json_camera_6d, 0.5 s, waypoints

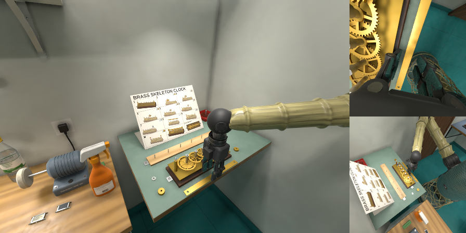R 152 220 561, 0 89 46, 53 39 -75, 40. Base. Camera 1350, 0 -89 -46
{"arm": {"position": [0.152, 0.220, 0.561], "rotation": [0.848, -0.247, 0.468, 0.529, 0.392, -0.752], "gripper": 0.040}, "base": [0.000, 0.000, 0.000]}

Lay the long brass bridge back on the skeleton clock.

{"arm": {"position": [0.152, 0.245, 0.573], "rotation": [0.848, -0.247, 0.468, 0.529, 0.393, -0.752], "gripper": 0.031}, "base": [0.000, 0.000, 0.000]}
